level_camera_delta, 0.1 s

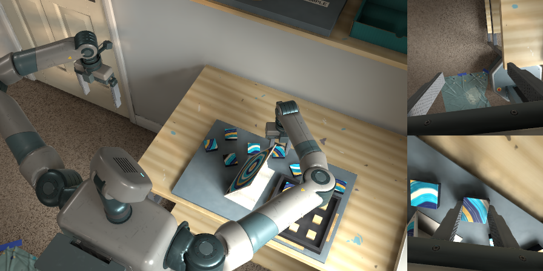R 282 1541 1013, 0 100 0, 100 0 -3, 49. L -389 1278 1084, 0 100 0, 89 0 -46, 128. Base. Camera 1578, -1 82 58, 100 1 0

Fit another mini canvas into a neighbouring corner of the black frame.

R500478499501500501494 L500500500500500500500 B500500500
